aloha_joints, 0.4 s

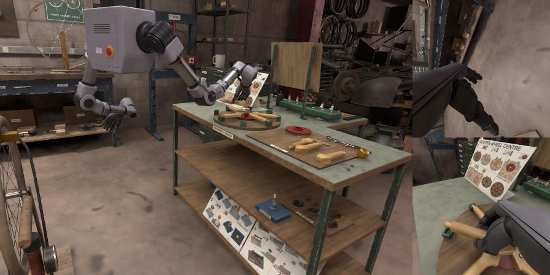R joints 36 11 83 40 -92 3, 617 -232 921, -22 42 -88, 96 26 -12, 20, tips 14 30 124, 22 64 125, 5 65 124, -12 43 56, -28 40 51. L joints -20 12 95 -24 -95 69, 189 446 667, -52 1 -85, -22 -97 12, 96, tips 15 12 123, 26 -105 124, 5 -106 125, -16 -106 122, -40 -102 103. Torso joints 433. Base. Camera -725 -1073 1232, 74 58 -33, 63 -78 4
[-0.346, 0.209, 1.653, -0.425, -1.659, 1.209, 1.00, 0.015, 0.012, 0.123, 0.026, -0.105, 0.124, 0.005, -0.106, 0.125, -0.016, -0.106, 0.122, -0.040, -0.102, 0.103, 0.634, 0.184, 1.445, 0.695, -1.610, 0.047, 0.20, 0.014, 0.030, 0.124, 0.022, 0.064, 0.125, 0.005, 0.065, 0.124, -0.012, 0.043, 0.056, -0.028, 0.040, 0.051, 0.433, 0.000, 0.000, 0.000]

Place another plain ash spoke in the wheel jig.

[-0.346, 0.208, 1.653, -0.425, -1.659, 1.209, 1.00, 0.015, 0.012, 0.123, 0.026, -0.105, 0.124, 0.005, -0.106, 0.125, -0.016, -0.106, 0.122, -0.040, -0.102, 0.103, 0.637, 0.134, 1.347, 0.745, -1.517, -0.191, 0.05, 0.018, 0.060, 0.111, 0.020, 0.046, 0.118, 0.005, 0.052, 0.118, -0.012, 0.042, 0.056, -0.027, 0.039, 0.051, 0.433, 0.000, 0.000, 0.000]
